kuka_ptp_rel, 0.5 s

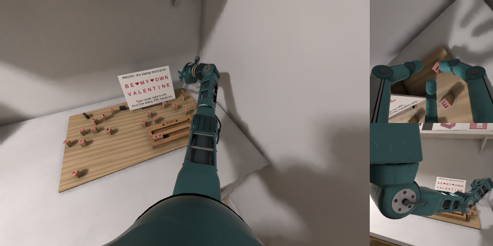R joints 5 64 44 60 -60 115, 802 74 77, 46 35 -81, -51 -65 -57, 31, tips 0 -25 152, 20 12 153, -20 12 152. Torso joints 435. Base. Camera 107 7 546, 64 6 -76, 9 -100 0

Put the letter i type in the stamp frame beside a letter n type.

PTP_REL {A1 -0.50, A2 2.53, A3 -10.42, A4 4.48, A5 3.43, A6 -8.30}
GRIP(34.0)
SET_index({index_x 1.5, index_y 0.4, index_z -1.0})
SET_middle({middle_x -2.0, middle_y 1.0, middle_z 0.0})
